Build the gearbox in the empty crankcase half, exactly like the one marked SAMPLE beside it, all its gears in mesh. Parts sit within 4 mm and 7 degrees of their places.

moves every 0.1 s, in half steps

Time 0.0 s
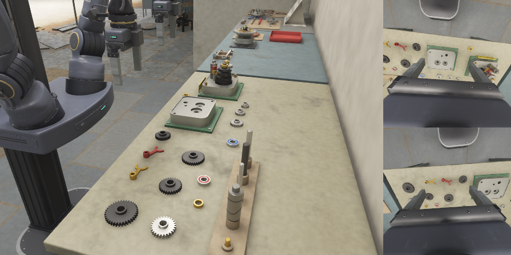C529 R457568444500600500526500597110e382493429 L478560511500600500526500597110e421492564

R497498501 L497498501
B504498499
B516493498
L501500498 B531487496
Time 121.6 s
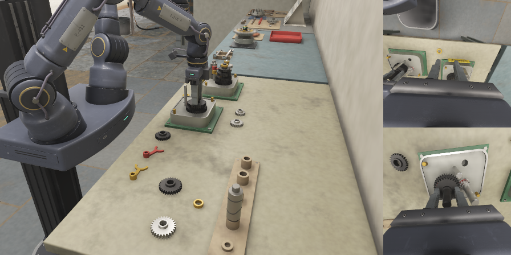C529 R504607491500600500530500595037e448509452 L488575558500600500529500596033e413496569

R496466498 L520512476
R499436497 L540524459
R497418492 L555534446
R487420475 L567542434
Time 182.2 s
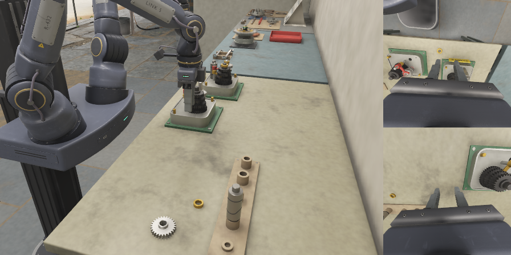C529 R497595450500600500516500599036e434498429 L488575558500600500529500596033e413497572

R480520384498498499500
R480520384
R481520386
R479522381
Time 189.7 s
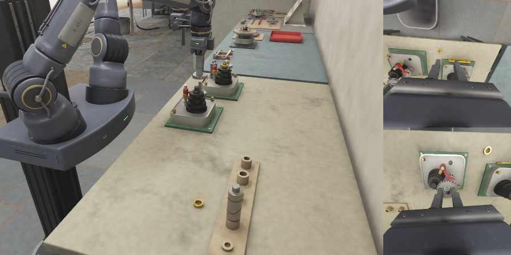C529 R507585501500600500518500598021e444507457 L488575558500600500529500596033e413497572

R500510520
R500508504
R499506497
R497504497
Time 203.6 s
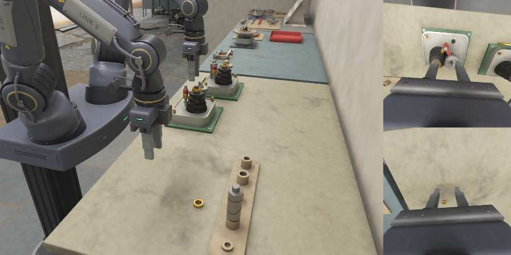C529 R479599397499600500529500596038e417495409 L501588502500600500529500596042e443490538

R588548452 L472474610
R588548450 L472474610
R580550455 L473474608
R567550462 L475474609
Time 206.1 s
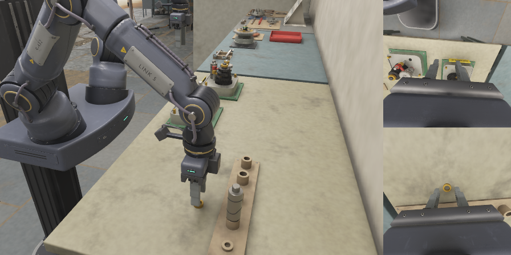C529 R503621384500600500529500596038e445513404 L488575558500600500529500596042e414500577

R498530499 L498498499
R498520499
hold
hold
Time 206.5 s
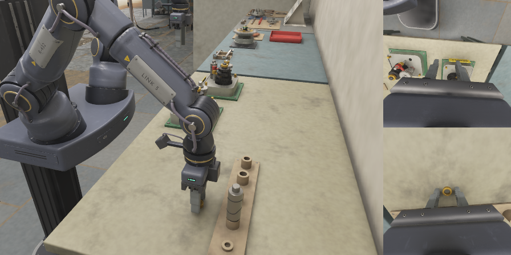C529 R503625384500600500529500596038e447515403 L488575558500600500529500596042e414500577

hold
hold
R497498501501500498462
hold
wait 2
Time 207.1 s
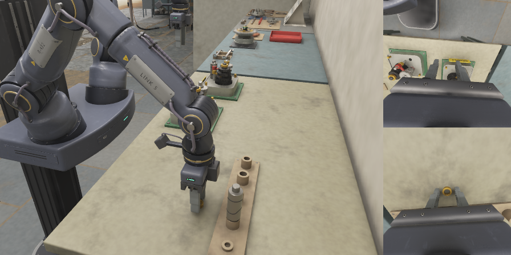C529 R503625384501600500529500596038e447515403 L488575558500600500529500596042e414500577

hold
hold
hold
hold
R498484504
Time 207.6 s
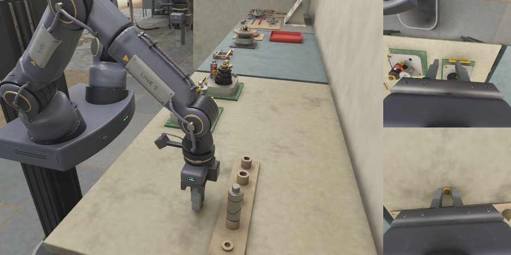C529 R503625384500600500529500596023e447515403 L488575558500600500529500596042e414500577

R499468513
R499456541
R500454572
R501456599
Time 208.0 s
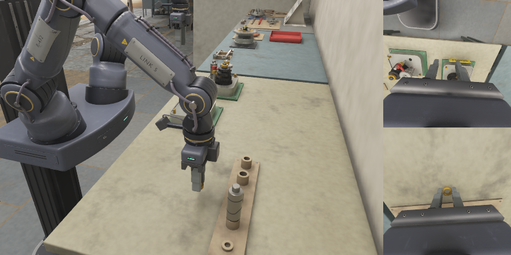C529 R504617394501600500529500596023e444510407 L488575558500600500529500596042e414500577

R502460611
R501464615
R503464615
R502464613
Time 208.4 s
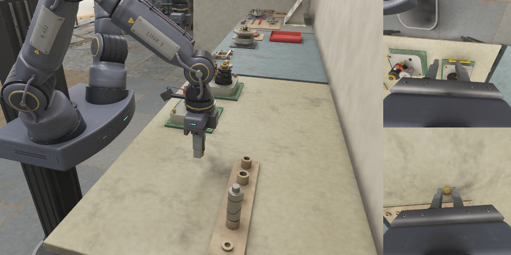C529 R505609418501600500529500596023e441504418 L488575558500600500529500596042e414500577

R502466613
R501466615
R501464615
R502464613
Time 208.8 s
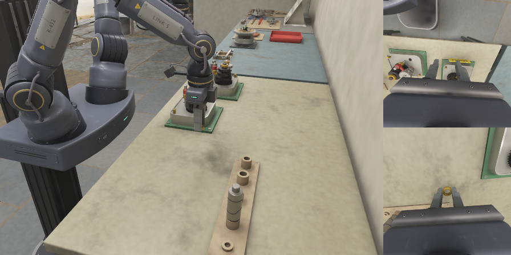C529 R505602441501600500529500596023e440501429 L488575558500600500529500596042e414500577

R503464615
R501464615
R501464615
R501464615
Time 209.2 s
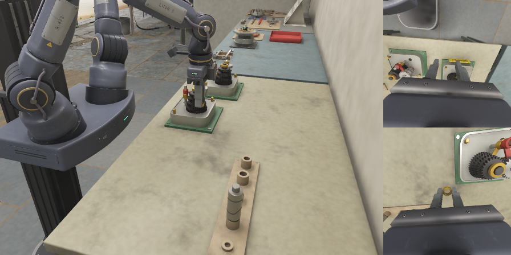C529 R506596462501600500529500596023e439501439 L488575558500600500529500596042e414500577

R501464615
R501464615
R502468611
R502474606
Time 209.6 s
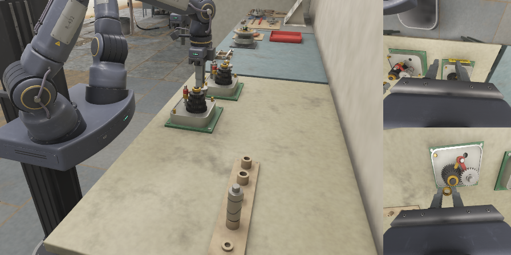C529 R507589488501600500529500596023e441503451 L488575558500600500529500596042e414500577

R500480601
R500492577
R499504550
R499510522
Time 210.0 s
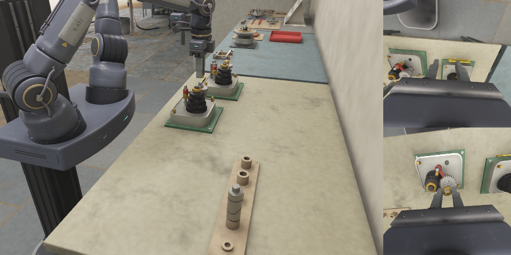C529 R507588503501600500529500596023e443508461 L488575558500600500529500596042e414500577

R498510505 L497498497
R499506497
R497504497
hold
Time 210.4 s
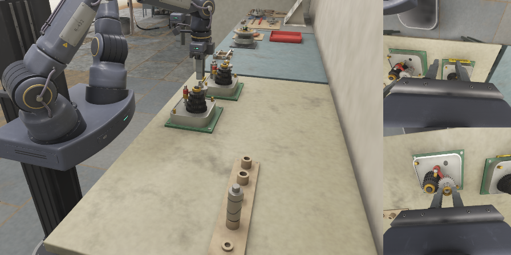C529 R507590503501600500529500596023e443509462 L488575558500600500529500596042e414500577

hold
R498498499
hold
R498500499
R499510497
R497522497
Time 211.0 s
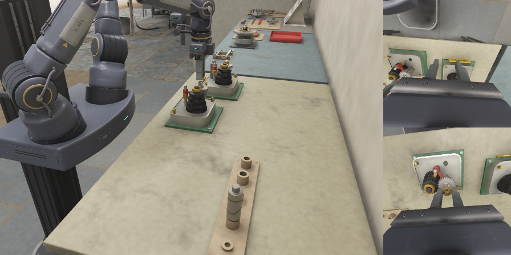C529 R507590503501600500529500596023e444509462 L488575558500600500529500596042e414500577

R497528497
R496526498
R498516499
hold
